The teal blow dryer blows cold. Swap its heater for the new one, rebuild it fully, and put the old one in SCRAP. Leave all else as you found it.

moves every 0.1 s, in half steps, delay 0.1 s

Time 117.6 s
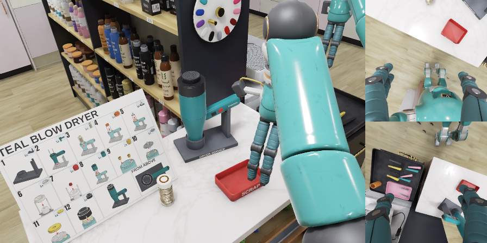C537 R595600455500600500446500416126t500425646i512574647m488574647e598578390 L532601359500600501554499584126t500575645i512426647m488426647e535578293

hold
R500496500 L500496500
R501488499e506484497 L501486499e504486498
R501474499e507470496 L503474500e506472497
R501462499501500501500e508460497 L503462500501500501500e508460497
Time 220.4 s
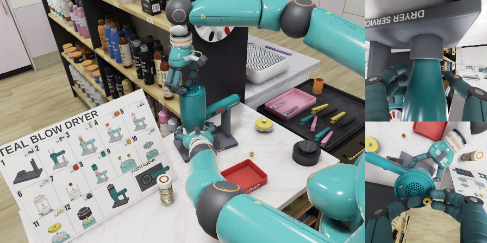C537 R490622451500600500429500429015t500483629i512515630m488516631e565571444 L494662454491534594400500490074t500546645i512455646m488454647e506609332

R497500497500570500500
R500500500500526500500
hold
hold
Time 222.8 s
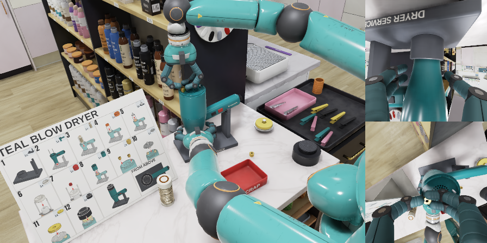C537 R489622453500600500597500526004t500488630i512506628m488514631e563574443 L494662454491534594400500490074t500546645i512455646m488454647e507609332

R494504498502380501500
R497504497502380501500t500506496i500499499m500491496
R497502497503380499500t500508496i500498499m500490496
R498502495503380499500
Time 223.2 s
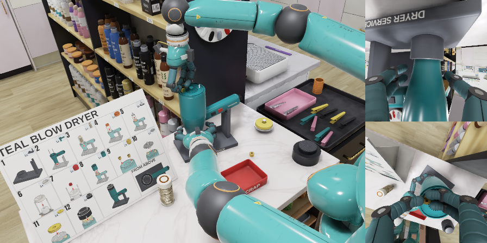C537 R488622452500600500540500591005t500488629i512506628m488514631e562574442 L494662454491534594400500490074t500546645i512455646m488454647e507609332

R500504496502380501500t500509495i500498499m500489495
R502504494502380501500t500508495m500490495
R503504497500380500500t500507496i500500501m500491496
R503504497501380498500t500506497i500501501
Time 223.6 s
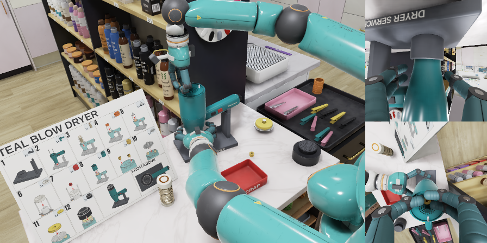C537 R488622450500600500454500589004t500488629i512505627m488514631e562574443 L494662454491534594400500490074t500546645i512455646m488454647e507609332

R503504497503380499500t500505497i500502501m500492496
R505504498502388501500t500504498
R503504499500430500500i500502501m500493497
R500504500500474500500
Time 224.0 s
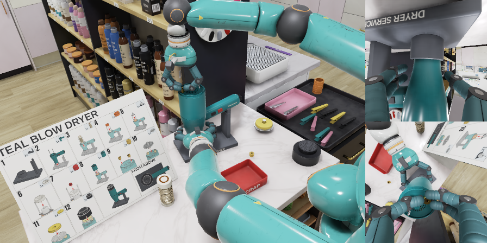C537 R489622450500600500404500527005t500488630i512506629m488514631e563575443 L494662454491534594400500490074t500546645i512455646m488454647e507609332

Rm500492496
Rt500505497i500500499
R500500500500500500500i500499499m500491496
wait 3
R500502500m500492496
R497504501500510500500t500502499m500497499
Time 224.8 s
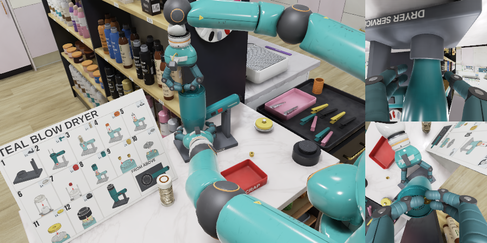C537 R489622450500600500402500522005t500488630i512506628m488514631e564575444 L494662454491534594400500490074t500546645i512455646m488454647e506609332

R496504500498552499500t500499500i500501500m500501500
R495504502498594499500t500498500i500502500m500502500
R494502504498616499500t500496500i500504500m500504500
R496500505497620501500i500504500m500504500
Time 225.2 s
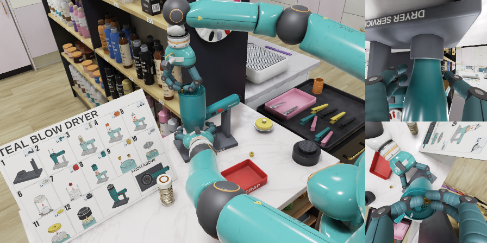C537 R489622450500600500417500555006t500487630i512507628m488514631e563575443 L494662454491534594400500490074t500546645i512455646m488454647e506609332

R496500505499620502500t500497500m500501500
R498500506500620500500i500503501
R500500506498620499500t500499500i500504501
R501500507497620501500i500504502m500499499
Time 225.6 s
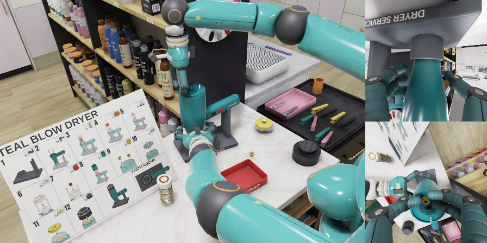C537 R488622451500600500490500600013t500483629i512511628m488517631e562575442 L494662454491534594400500490074t500546645i512455646m488454647e506609332

R502502505497620501500
R503502503497620501500
R505500504498620499500t500501500m500499500
R505500504498620499500
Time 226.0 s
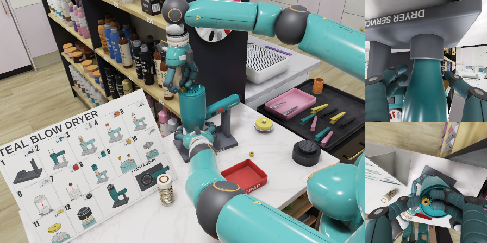C537 R488622452500600500563500577015t500483629i512514630m488516631e562575443 L494662454491534594400500490074t500546645i512455646m488454647e506609332

R506500502500620500500
R506500500500620500500
R506500500497620501500
R505502498497620501500
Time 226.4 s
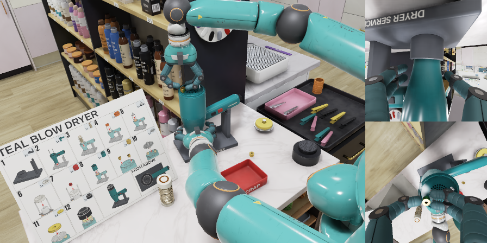C537 R489622453500600501599500488014t500484629i512515630m488515631e563574443 L494662454491534594400500490074t500546645i512455646m488454647e506609332

R504502495498620499500
R504500495498620499500
R504500495497620501500
R502500494497620501500
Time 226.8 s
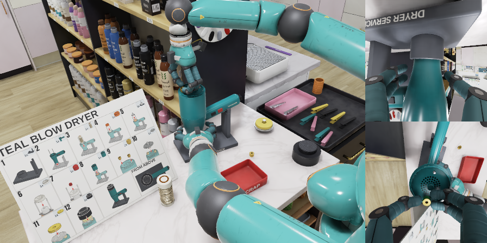C537 R490622452500600500553500415014t500484629i512515630m488515631e564574444 L494662454491534594400500490074t500546645i512455646m488454647e506609332

R500500494497620501500e503490499
R499500493498620499500
R498498495498620499500
R496502494498620499500
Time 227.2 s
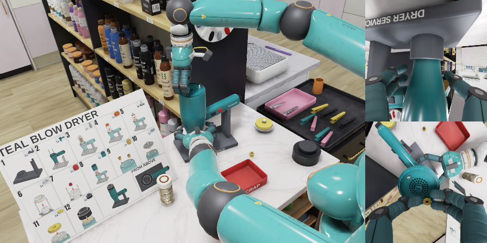C537 R491622451500600500467500406014t500484629i512515630m488515631e565573444 L494662454491534594400500490074t500546645i512455646m488454647e507609332

R495500496497620501500
R496500498497612501500
R498500499500572500500
R498500499500526500500
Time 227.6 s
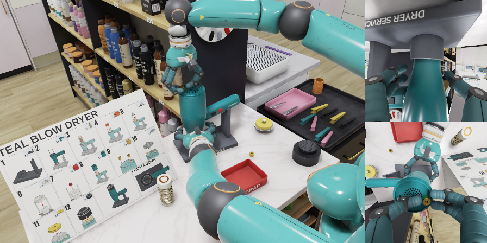C537 R490622450500600500407500464014t500484629i512515630m488515631e564573444 L494662454491534594400500490074t500546645i512455646m488454647e507609332

hold
hold
Rt500504500i500496500m500496500
Rt500505500m500495500
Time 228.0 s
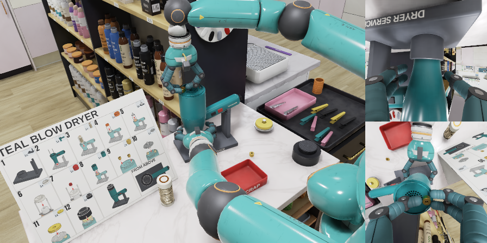C537 R490622450500600500403500475014t500484629i512515630m488515631e564573443 L494662454491534594400500490074t500546645i512455646m488454647e507609332

R502500501500498500500t500501500i500499500m500499500
R502500501500490500500t500503498i500498499m500497498
R502500501502450501500t500506495i500496497m500494496
R503500503502406501500t500508495i500494497m500493496
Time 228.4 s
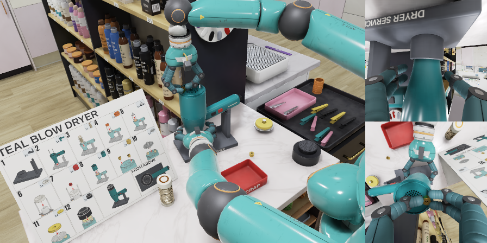C537 R490622450500600500405500468008t500487629i512511630m488513631e564573444 L494662454491534594400500490074t500546645i512455646m488454647e507609332

R505500504503384499500
R505498504503380499500t500509495i500496499m500491496
R502500505503380499500m500490495
R500500506503380499500t500509495i500498500m500489495
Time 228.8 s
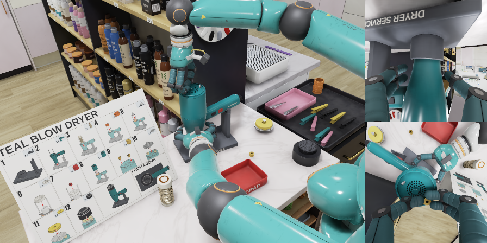C537 R491622451500600500461500408004t500488629i512506627m488514631e565573444 L494662454491534594400500490074t500546645i512455646m488454647e507609332

R500500504501380498500
R498500506501380498500t500508495m500490496
R498500506502380501500t500507496i500501501m500491496
R496500505502380501500t500505497m500492497
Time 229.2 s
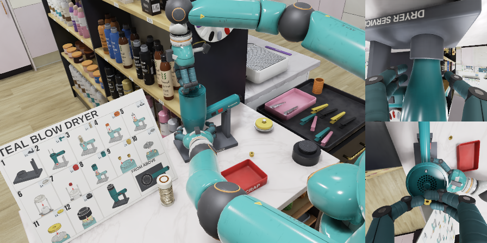C537 R490622452500600500548500412003t500488630i512504627m488514631e565574444 L494662454491534594400500490074t500546645i512455646m488454647e507609332

R496500505503380499500t500504497i500503501m500493497
R495500502503380499500t500503498i500503502
R494502500502380501500m500494498
R494502500502380501500
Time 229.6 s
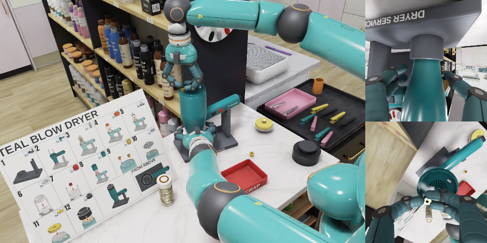C537 R490622453500600500596500471005t500488630i512507628m488514631e563574443 L494662454491534594400500490074t500546645i512455646m488454647e507609332

R494500500502380501500m500493497
R494500498503380499500
R497500497503380499500i500500499
R497500497502380501500t500504497
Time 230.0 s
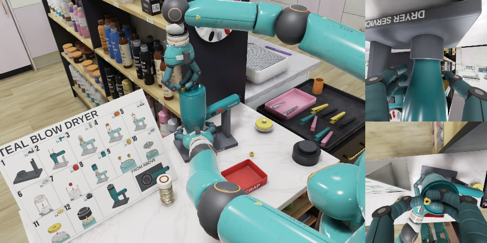C537 R488622452500600500576500565005t500488630i512508630m488513631e562575442 L494662454491534594400500490074t500546645i512455646m488454647e507609332

R498500495502380501500t500505497
R498500495502380501500i500499500m500492497
R500500494503380499500t500507496i500498499m500491496
R502500494501380498500
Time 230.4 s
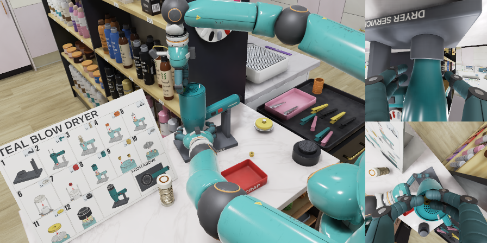C537 R488622451500600500508500600005t500488630i512507629m488513631e562575442 L494662454491534594400500490074t500546645i512455646m488454647e507609332

R502500494501380498500
R504500495500378500500t500506496m500492496
R505500498502378501500t500505497i500501501
R504500500502388501500m500493497
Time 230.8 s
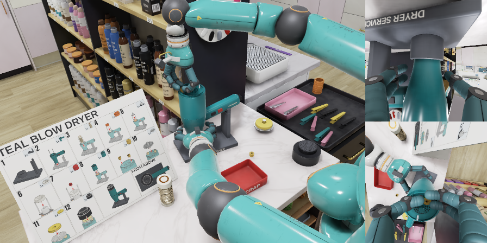C537 R489622450500600500420500560004t500488630i512506628m488513632e562575443 L494662454491534594400500490074t500546645i512455646m488454647e507609332

R503500499500430500500t500504498i500502501
R501500498500474500500m500494497
Rt500503498
hold
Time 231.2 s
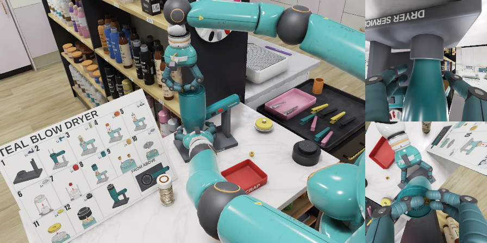C537 R489622450500600500402500521005t500488630i512507629m488513632e563575443 L494662454491534594400500490074t500546645i512455646m488454647e507609332

Rm500495498
Rt500501499m500498499
R499500502500510500500t500499500m500501500
R497500501498552499500t500498500i500502500m500502500
R495500502498594499500t500496500i500504500m500504500
R495500502498614499500t500496500i500504500m500504500
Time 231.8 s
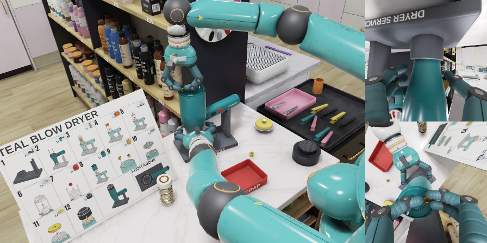C537 R489622450500600500404500529006t500487630i512508629m488514632e563575443 L494662454491534594400500490074t500546645i512455646m488454647e507609332

R496500505500620500500i500503500m500502500
R498500506500620500500i500503501m500500499
R498500506497620501500i500503501m500499499
R498500506497620501500i500503501m500499499
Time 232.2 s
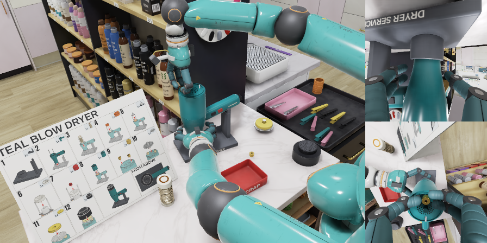C537 R488622451500600500468500595014t500483630i512512629m488517632e562575442 L494662454491534594400500490074t500546645i512455646m488454647e507609332

R500500506498620499500t500501500m500499500
R502500505500620500500m500499500
R505500504499620502500
R505502504497620501500
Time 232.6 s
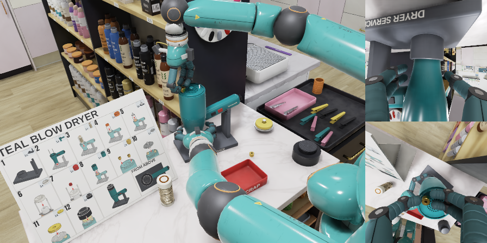C537 R488622452500600500554500584015t500483630i512515630m488516631e561575442 L494662454491534594400500490074t500546645i512455646m488454647e507609332

R505500504497620501500
R506500502498620499500
R506500500498620499500e507490505
R506500500498620499500
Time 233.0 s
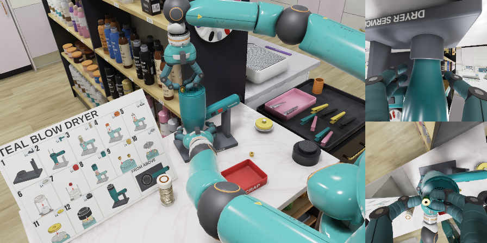C537 R489622453500600500599500511014t500484630i512515630m488516631e563575443 L494662454491534594400500490074t500546645i512455646m488454647e507609332

R505500498500620500500
R504498495499620502500
R503500497497620501500
R503500497497620501500
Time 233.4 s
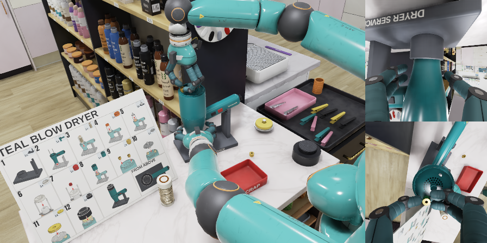C537 R490622452500600501571501429014t500484630i512515630m488516631e565573444 L494662454491534594400500490074t500546645i512455646m488454647e506609332

R502502494498620499500
R500500494498620499500
R499500493497620501500
R499500493497620501500
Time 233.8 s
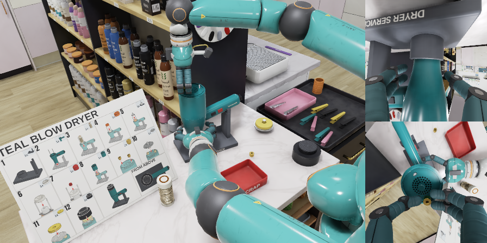C537 R491622452500600500489500401014t500484630i512515630m488516631e565573444 L494662454491534594400500490074t500546645i512455646m488454647e506609332

R498500495497620501500
R495500496498620499500
R495500496498612499500
R497500497500572500500
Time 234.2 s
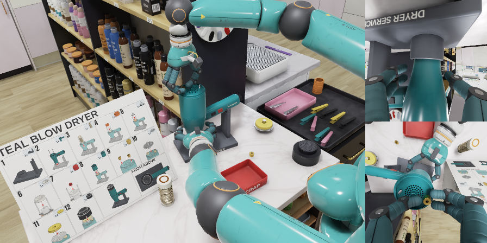C537 R490622451500600500422500437014t500484630i512515630m488516631e565573444 L494662454491534594400500490074t500546645i512455646m488454647e506609332

hold
R499500502499504502500
hold
hold
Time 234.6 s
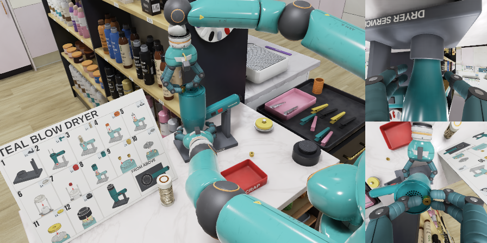C537 R490622450500600501403500475014t500484630i512515630m488516631e564573444 L494662454491534594400500490074t500546645i512455646m488454647e506609332

Rt500504500i500497501m500495500
R500500500501498498500t500505500i500496501
Ri500495500m500495499
R500500500500490500500t500501498i500499499m500499498
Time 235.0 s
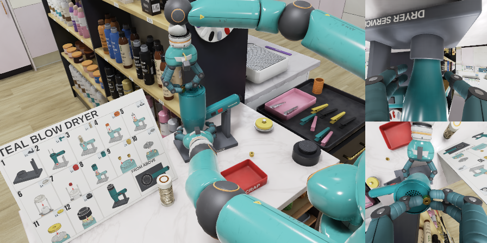C537 R490622450500600500403500475009t500486630i512513631m488513631e564573444 L494662454491534594400500490074t500546645i512455646m488454647e506609332

R504500502500450500500t500504496i500498498m500496497
R506500502500406500500t500507495i500497497m500494496
R505500504502384501500i500496497m500493496
R503500503503380499500t500507496
